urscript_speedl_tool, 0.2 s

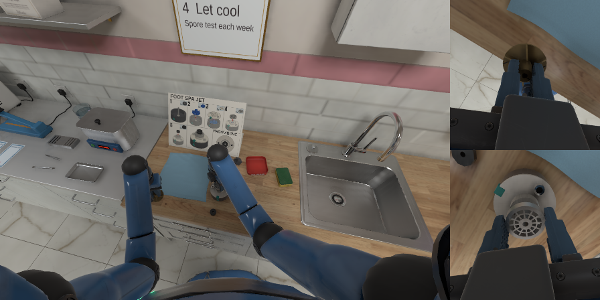R -26 749 398, 0 100 0, -55 0 84, 47. L -300 734 344, -1 100 4, 98 0 22, 17. Base. Camera 840, 0 78 62, 100 0 0

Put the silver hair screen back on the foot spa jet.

speedl(in_tool([-0.003, -0.001, 0.008, 0.00, 0.00, -0.17]), a=5) # right
rq_move(155) # right
speedl(in_tool([0.000, 0.000, 0.000, 0.00, 0.00, 0.00]), a=5) # left
rq_move(255) # left
set_base([0.000, 0.000, 0.00])
